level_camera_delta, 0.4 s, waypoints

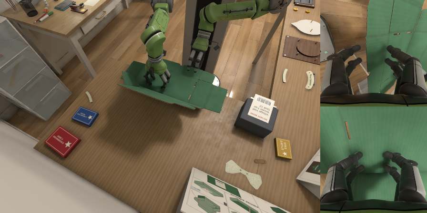R -49 645 540, 0 100 -1, 90 -1 -43, 49, tips 19 -32 147, 18 32 147, -18 32 147, -18 -33 146. L 140 649 630, -25 82 -52, -35 -57 -74, 60, tips 18 38 147, 18 -38 147, -18 -38 147, -18 38 147. Base. Camera 1463, -5 85 52, 100 6 0

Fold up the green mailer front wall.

R500510502501500500505t500500500i500504501m500504501r500500502 L488509474500500500489t500496500i500504500m500504500r500496500 B500500500
